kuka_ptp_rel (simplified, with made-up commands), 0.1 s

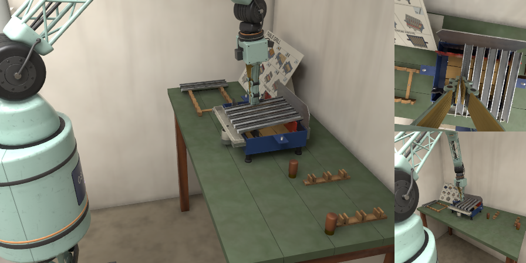R joints -26 48 102 -4 26 26, 770 344 160, 9 0 -100, 6 -100 0, 3. Torso joints 227. Base. Camera 338 -987 795, 13 86 -49, 99 -17 -3

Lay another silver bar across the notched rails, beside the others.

GRIP(0.0)
